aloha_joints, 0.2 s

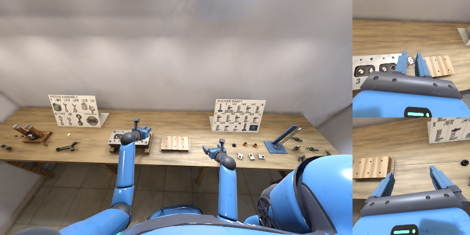R joints 22 -20 121 18 -54 157, 461 -308 168, 76 -4 -65, -5 -100 0, 94. L joints -4 7 105 19 -62 158, 630 116 235, 72 -33 -61, -41 -91 0, 24. Torso joints 801. Base. Camera 108 -12 906, 66 -10 -74, -15 -99 0
[-0.066, 0.120, 1.824, 0.323, -1.083, 2.762, 0.26, 0.377, -0.356, 2.109, 0.308, -0.941, 2.739, 1.00, 0.801, 0.000, 0.000, 0.000]

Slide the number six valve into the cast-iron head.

[-0.003, 0.134, 1.792, 0.316, -1.062, 2.768, 0.16, 0.378, -0.356, 2.109, 0.308, -0.941, 2.739, 1.00, 0.801, 0.000, 0.000, 0.000]
